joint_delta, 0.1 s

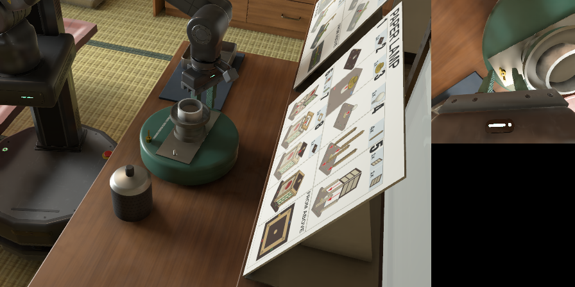R joints -71 52 60 0 68 -157, 326 569 81, 0 -1 -100, 74 -67 0, 39. Torso joints 364. Camera 1293 582 849, -74 2 -68, -2 100 5

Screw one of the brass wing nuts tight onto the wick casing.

R500500500500501503468
